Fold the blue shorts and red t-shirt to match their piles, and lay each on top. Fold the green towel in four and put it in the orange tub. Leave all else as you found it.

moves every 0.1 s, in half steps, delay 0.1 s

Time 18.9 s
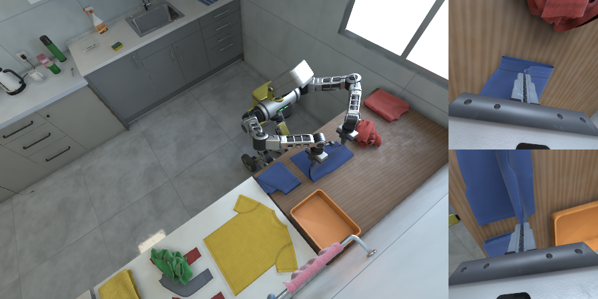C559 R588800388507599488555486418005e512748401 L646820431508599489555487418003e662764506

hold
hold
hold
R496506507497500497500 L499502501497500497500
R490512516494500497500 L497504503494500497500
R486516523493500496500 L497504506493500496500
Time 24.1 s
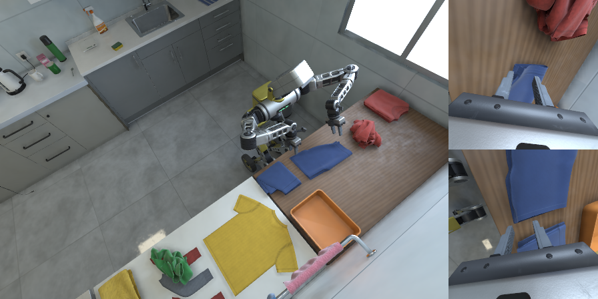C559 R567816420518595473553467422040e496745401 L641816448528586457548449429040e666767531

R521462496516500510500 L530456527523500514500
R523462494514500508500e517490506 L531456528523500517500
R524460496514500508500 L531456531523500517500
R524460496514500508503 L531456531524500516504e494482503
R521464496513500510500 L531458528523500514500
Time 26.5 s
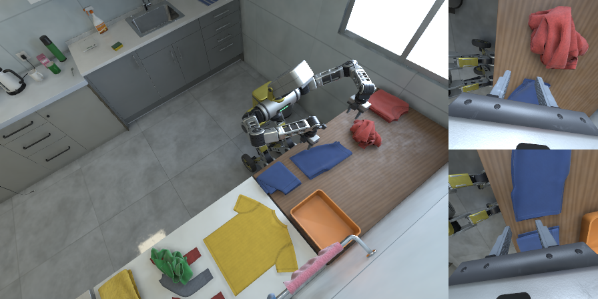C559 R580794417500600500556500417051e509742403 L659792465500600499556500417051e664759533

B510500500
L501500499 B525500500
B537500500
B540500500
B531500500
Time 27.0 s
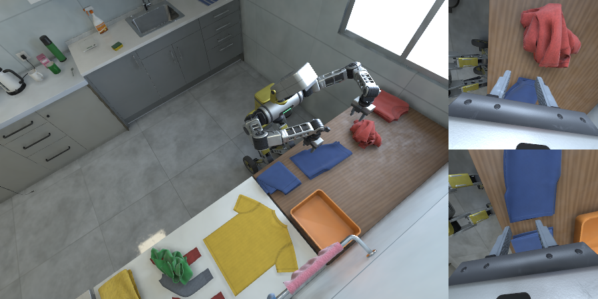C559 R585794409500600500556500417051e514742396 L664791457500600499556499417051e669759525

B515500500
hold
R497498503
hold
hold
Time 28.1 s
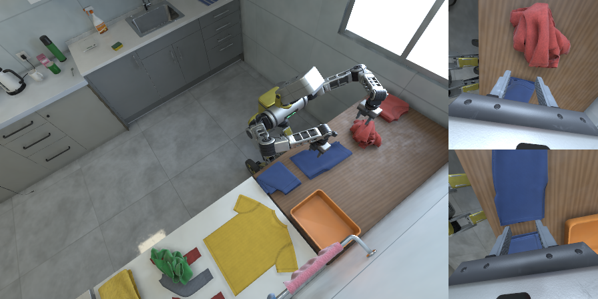C559 R592794404500600500558500419051e522742388 L670791454500600499559500419051e672759523

R501500501 L500500503 B500500559
B500500554
B500500541
B500500523
L500500497
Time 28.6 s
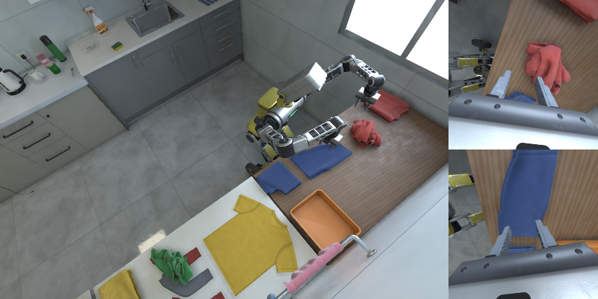C559 R608794414500600500572500431051e543742385 L675792477500600499573499432051e664760547

R499500499
R499500499
hold
hold
R506502503500508500500 L504500501
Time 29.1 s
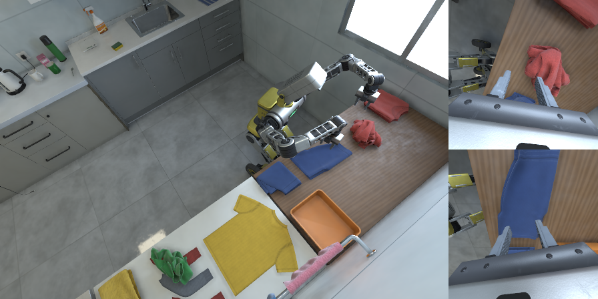C559 R609794415500600500574500433051e544742385 L675791480500600499574499433051e663760548

R513506504500516500500 L510498504
R517506506500520500500 L516498507
R518506507500522500500 L516498507
R521508507500526500500 L517498508
R523510508500528500497 L520498508
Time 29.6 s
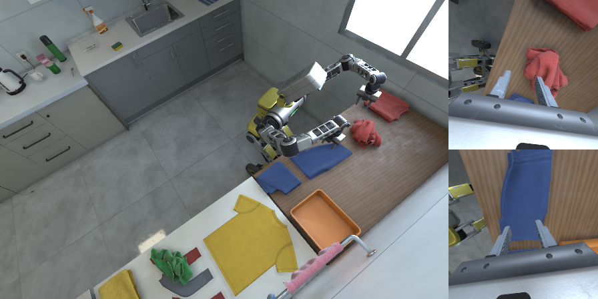C559 R612795416500600500566500424051e547741386 L677791481500600499574500433051e663760548

R523508508500530500500 L520498508
R523508508500530500500 L521496510
R525510508500532500500 L521496510
R527512510500534500500 L521498510
R527510510499534499500 L521498510
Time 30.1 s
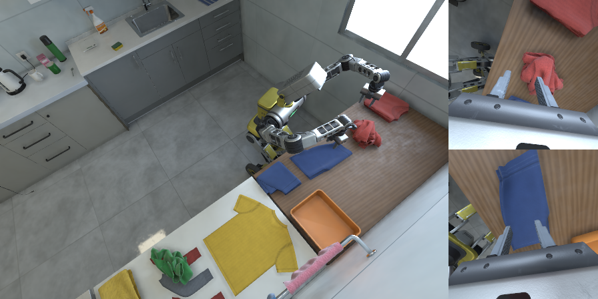C559 R619798418499600500540500408048e553741390 L683790484500600499574500433051e664761549

R527510510499534499500 L524496510
R528510508501534499500e521494521 L523496508
R530512510501534499500 L520498508
R527512510500534500500 L520498508
R525512511500532500497 L520498508
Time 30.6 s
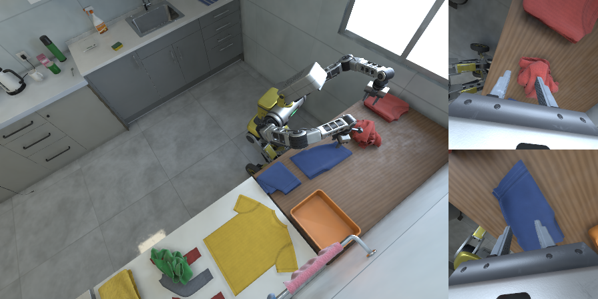C559 R627801421500600500508500400048e559740395 L689790486500600499574500433051e664761549

R524514510500532500500 L516498507
R524514510500530500500 L513498507
R521514510499528499500 L511498506
R521514510499526499500 L508498503
R520514508500526500500 L504498501
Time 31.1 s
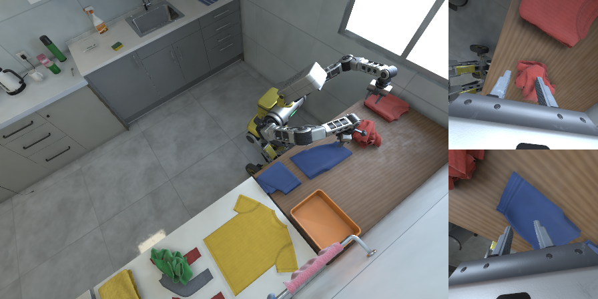C559 R633804423500600500481500402045e566741400 L693789488500600499574500433051e664761548

R518516510500526500500
R518518510499524501500
R518520510499524501500
R518524510499526501500
R518526510497526500497
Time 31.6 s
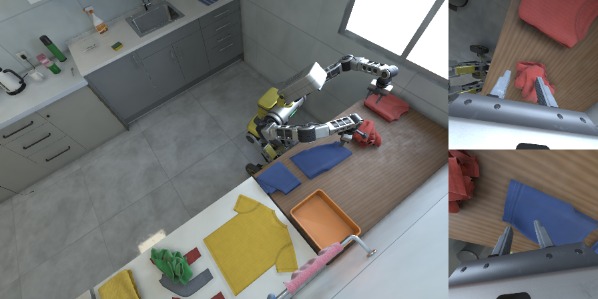C559 R638809426499600499456499410045e571743404 L694789488500600499574499433051e664761548

R520526508496524501497
R518526510497524503500
R518526510497524503500
R517526508497522503500
R517524508496522501500
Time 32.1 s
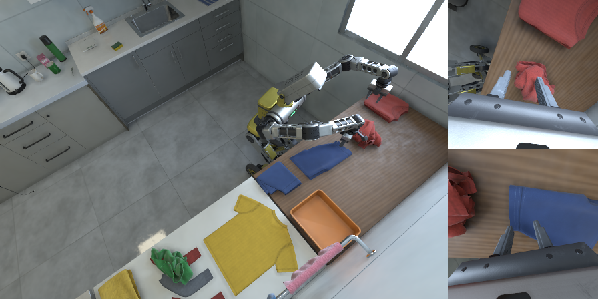C559 R643816429496600497436495423042e578747410 L694789488500600499574499433051e664761548

R514524508496520501500
R514524508497518503500
R513522507497518503500
R511520506497516503500e516522510
R508518506499514501500e513522504
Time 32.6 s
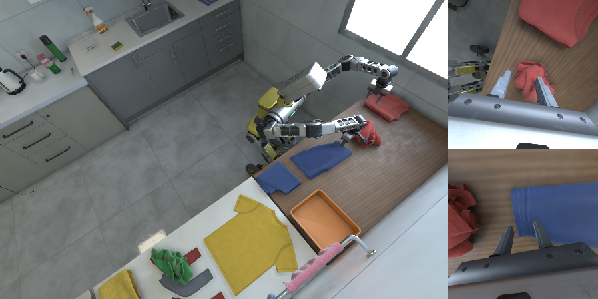C559 R647823431493600495423491436042e583752415 L694789488500600499574499433051e664761548

R507514504499512501500e511520503
R507510504497508500500e508516503
hold
R501502501500502500500
hold
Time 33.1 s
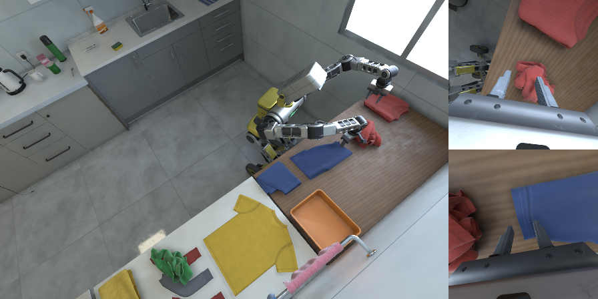C559 R649826432492599494418490444042e586756416 L694789488500600499574499433051e664761548

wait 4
L497500500
hold
hold
hold
R499504499
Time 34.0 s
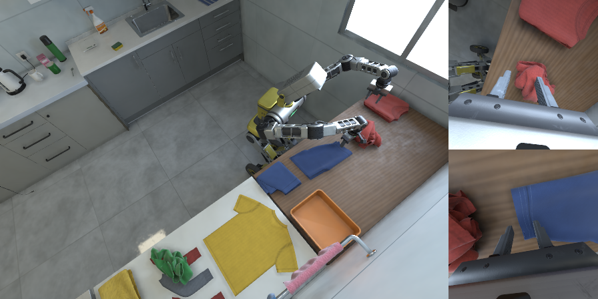C559 R649826432491599494418490444042e586756416 L694789488500600499574499433051e664761548

R499514499
R497522497
R496526499
R496526499
R496528499
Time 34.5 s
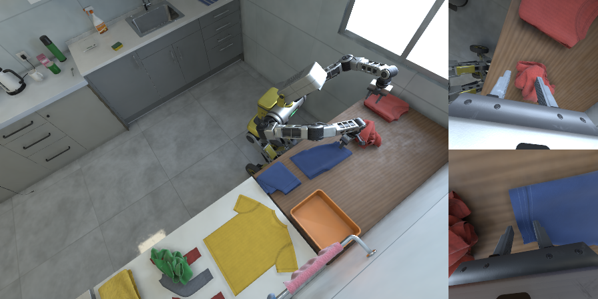C559 R649830432491599494418490444042e586758415 L694789488500600499574499433051e664761548

R496528499
R496526499
R496520499
R496518499
hold
